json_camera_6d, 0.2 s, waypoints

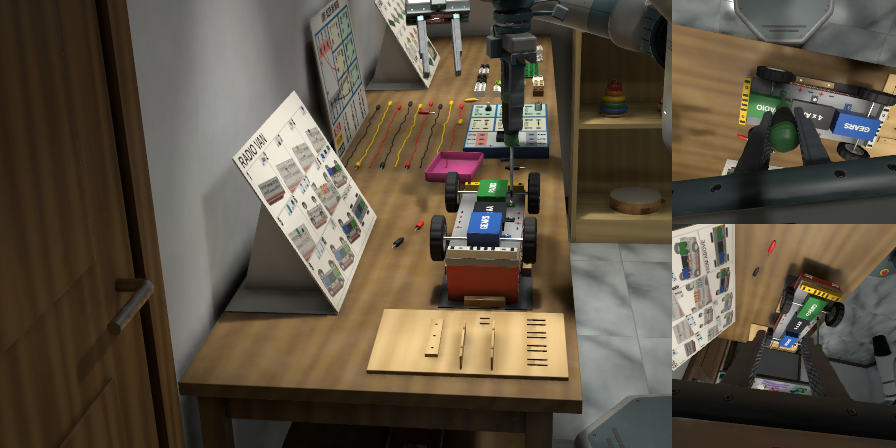R 213 -310 2002, 4 94 -34, 100 -5 -3, 52. L 326 -191 1839, 6 93 36, 14 35 -93, 30. Base. Camera 760, -6 -93 -36
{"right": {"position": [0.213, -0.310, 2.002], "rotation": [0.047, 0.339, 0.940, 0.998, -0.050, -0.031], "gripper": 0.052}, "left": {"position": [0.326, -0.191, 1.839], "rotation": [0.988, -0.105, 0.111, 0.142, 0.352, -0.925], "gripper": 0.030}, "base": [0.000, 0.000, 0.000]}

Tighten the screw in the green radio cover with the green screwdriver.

{"right": {"position": [0.213, -0.311, 2.002], "rotation": [0.046, 0.338, 0.940, 0.998, -0.049, -0.031], "gripper": 0.052}, "left": {"position": [0.326, -0.190, 1.840], "rotation": [0.819, -0.251, 0.516, 0.571, 0.266, -0.776], "gripper": 0.019}, "base": [0.000, 0.000, 0.000]}
